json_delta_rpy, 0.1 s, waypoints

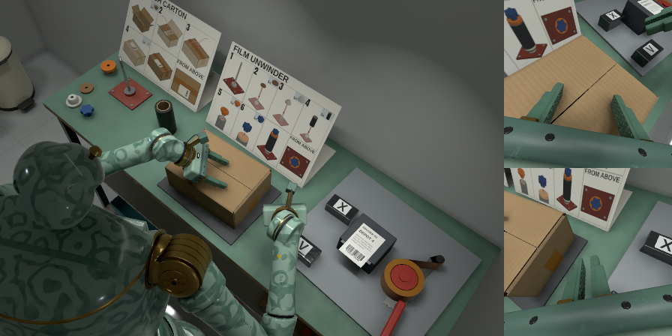R 380 -406 145, 72 11 -69, 22 -97 7, 10. L 449 -212 128, 15 -76 -64, -98 -19 0, 70. Base. Camera -283 -457 1312, 54 12 -83, 22 -97 1

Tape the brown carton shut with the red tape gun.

{"right": {"position": {"x": -34.2, "y": -46.4, "z": -12.5}, "rotation": {"roll": 0.6, "pitch": -4.5, "yaw": -8.3}, "grip": 0.07}, "left": {"position": {"x": -0.1, "y": 0.3, "z": -2.6}, "rotation": {"roll": 0.4, "pitch": -0.1, "yaw": 0.0}}, "base": {"forward": 0.1, "left": 0.6, "turn_left": 0.0}}
